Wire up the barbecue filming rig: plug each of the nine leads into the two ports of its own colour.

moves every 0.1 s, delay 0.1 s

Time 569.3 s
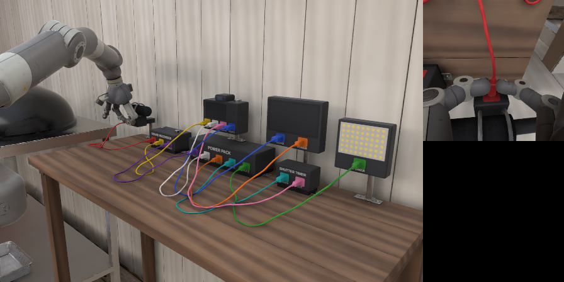C514 R413573615512594531428486568007t500483657i530621660m500513659r470626655e402496495

hold
R502500501
R501500500
R500500499
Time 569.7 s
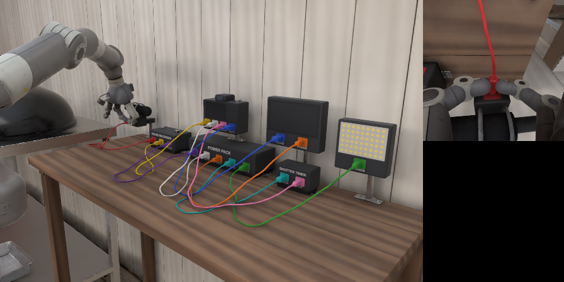C514 R414573615512594532428486568006t500483657i530621660m500513659r470626655e402497496

hold
R501500500
hold
Rt500509495m500486492
Rt500503499i500501499m500495498
R500500500t500499500i500501500m500501500
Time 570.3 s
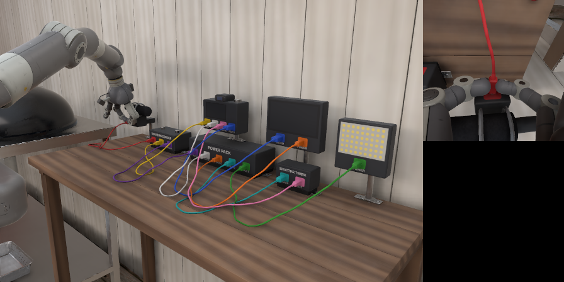C514 R414573615512594532428487568006t500484657i530621660m500513660r470626655e402496495

Rt500498500m500502500
Rt500497500i500501499m500502500
hold
Rt500498500
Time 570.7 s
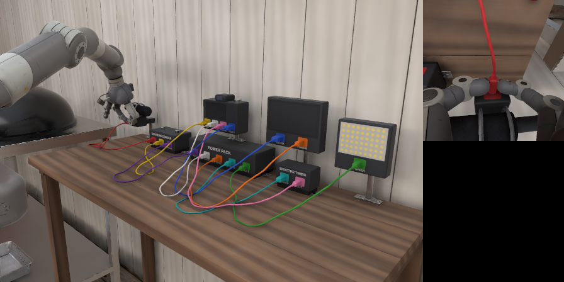C514 R414573615512594532428487568011t500481657i530622660m500516660r470626655e402496495

hold
Rt500500499i500499501
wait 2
R495500495502501497500t500500501i500501500
R491500491504503496500t500500501i500502499m500501500
R492498493503502497500r500499501
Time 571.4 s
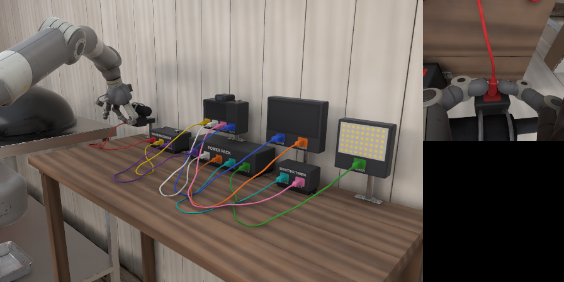C514 R412574614515593533428487568012t500480657i530622660m500516660r470626655e402494494

R498499497i500502499
Ri500502498m500501500
Ri500502498r500499501
Rt500504501m500496500
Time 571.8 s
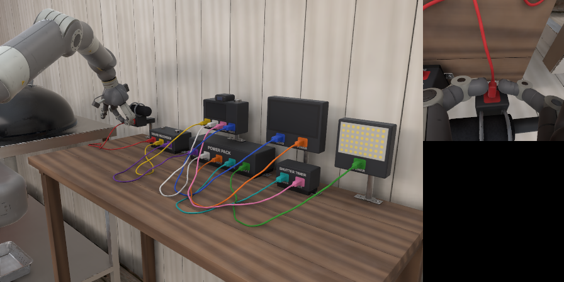C514 R411573613517592535429487569014t500480657i530623659m500517660r470625656e401489492

Rt500505500m500495500
Rt500505500m500495500
R500500500t500504500m500495500
Rt500499500m500498500
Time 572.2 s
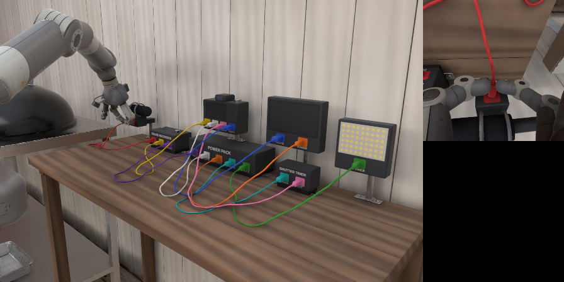C514 R411573613517592535429487569006t500484658i530620661m500513660r470625657e401489492

Rt500508494i500502498m500485490r500496503
Rt500518487i500499501m500471478r500493506
Rt500525481i500495504m500462466r500493506
Rt500522484i500492506m500465471r500492506
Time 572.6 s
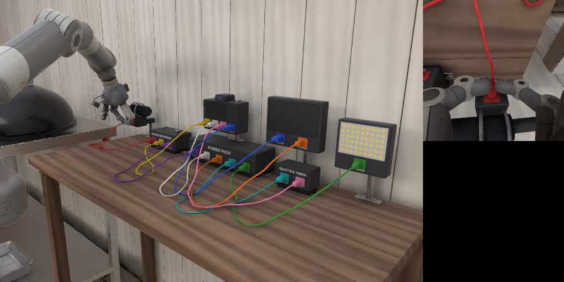C514 R411573613517592535429487569005t500484658i530619662m500513660r470620661e401489492

R502500502t500521486i500491507m500468476r500492506
R503500503t500518488i500492506m500472480r500492506
R505500505i500492505r500492505
R506501506t500521486i500496502m500469476r500492505
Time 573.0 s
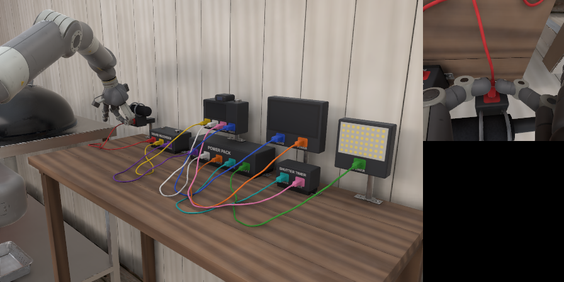C514 R411573613517592534429487569005t500484658i530610669m500512661r470611668e401489493

R508501508t500523483i500499500m500466472r500492505
R509501508t500525481m500463468r500492505
R509501508t500526480m500461466r500492504
R506503505i500507496r500496502
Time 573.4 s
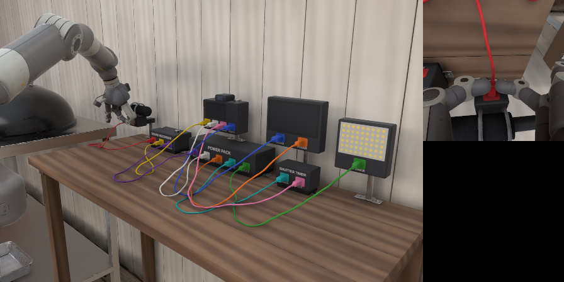C514 R412573614517592534429487569005t500484658i530601675m500513660r470601674e400492494

R503502502r500497501
R501502500r500497501
R500502499
hold
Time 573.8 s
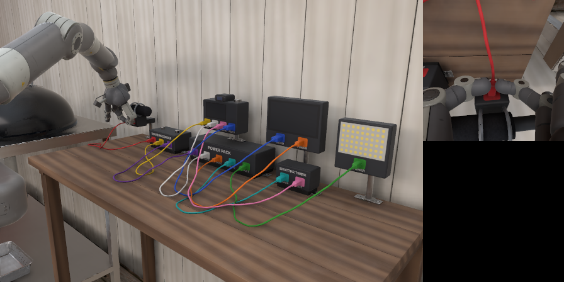C514 R412573614517592535429487569005t500484658i530606671m500513660r470596676e401491493

hold
R501501500t500521486m500468476
R500500499t500507496i500501500m500487494
R497498496t500499500m500500501
R492495491t500498500m500502500e503488493
R484485483t500496500m500504500
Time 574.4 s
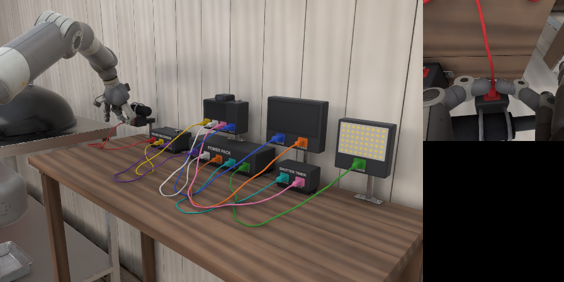C514 R412573614517592535429487569005t500484658i530606671m500512661r470595676e401489493

R477473476t500493500i500504498m500508500r500507497
R475466473t500486501i500511493m500515500r500516491
R476466474t500484500i500513491m500517499r500517490
R478467476r500516489
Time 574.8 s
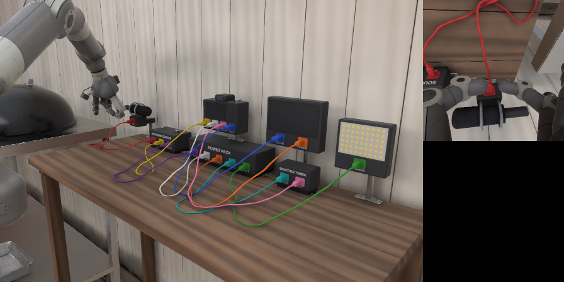C514 R402563604517592535429487569019t500477659i530611668m500520661r470602673e399475484

R477466476i500506494r500514490
R477465476i500506495r500511492
R478466477t500499500i500505496r500508494
R482472481
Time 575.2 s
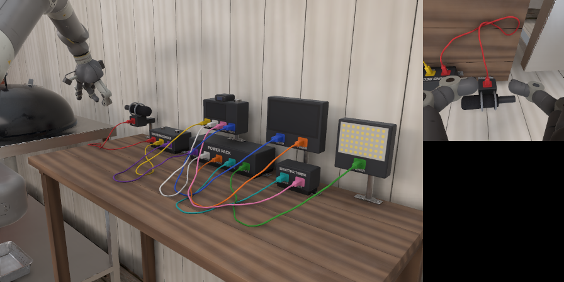C514 R392548594517592535429487569044t500465658i530621660m500532660r470621660e395462474

R487481487i500501499
R493491494
R498497498
hold
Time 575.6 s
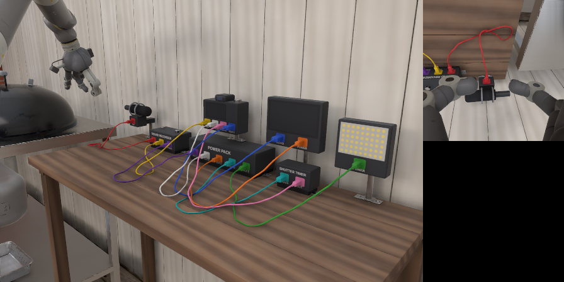C514 R386539588517592535429487569044t500465658i530624658m500533660r470625657e392457468

Ri500502498
hold
hold
Ri500503497
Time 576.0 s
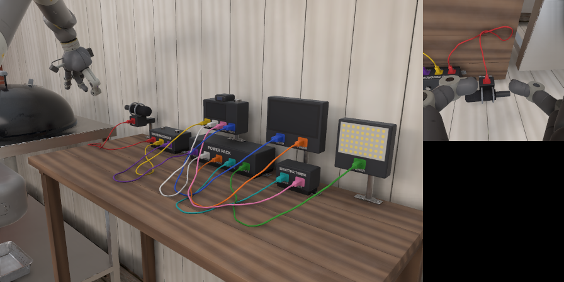C514 R386538587517592535429487569044t500465658i530623659m500533660r470625657e392457468

hold
hold
hold
hold
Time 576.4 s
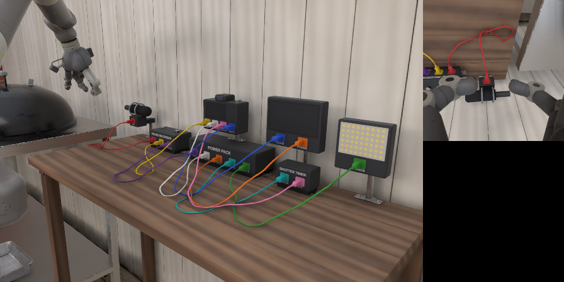C514 R386539587517592535429487569044t500465658i530622659m500533660r470625657e392457468

hold
hold
hold
hold
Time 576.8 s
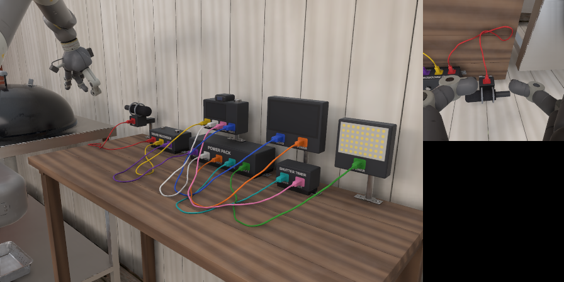C514 R386539587517592535429487569044t500465658i530622659m500533660r470625657e392457468

done
